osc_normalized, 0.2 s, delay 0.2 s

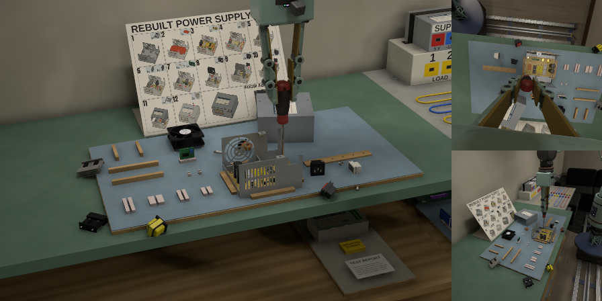R 779 504 210, -3 1 -100, 47 88 -1, 30. Base. Camera -223 1558 816, 67 -59 -46, -67 -74 -3

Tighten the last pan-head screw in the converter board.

[0.000, 0.000, 0.000, -0.002, 0.003, -0.484, 0.76, 0.000, 0.000, 0.000]
